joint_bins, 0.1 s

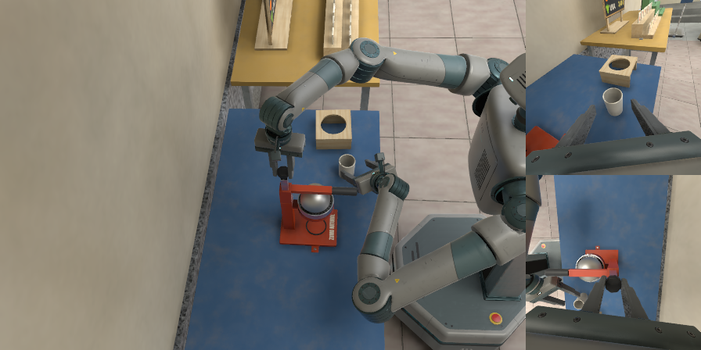R joints 112 -3 -95 49 -70 99 -26, 696 66 338, 0 0 -100, 98 -19 0, 34. L joints 71 27 -90 136 -148 61 54, 471 -102 109, 36 -70 -62, -89 -47 0, 82. Torso joints 611. Base. Camera 579 901 1581, 12 -55 -83, -99 -6 -10

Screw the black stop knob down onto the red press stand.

129 128 125 128 131 127 167 58 128 128 128 128 128 128 128 164 128 128 128 128
